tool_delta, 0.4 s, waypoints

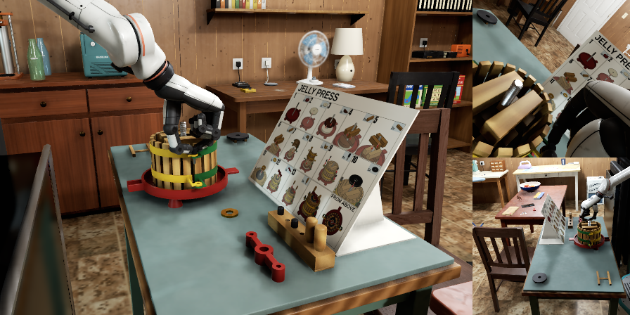R -92 269 853, 5 100 2, 80 -5 60, 1, tips 24 49 155, 26 81 157, 9 63 92, -14 60 82, -31 59 74. Base. Camera 414, 0 31 95, 100 0 0

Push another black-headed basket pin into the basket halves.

R495502484500500499506t500495500i499506500m500500502r500499501l501499501 B500500500
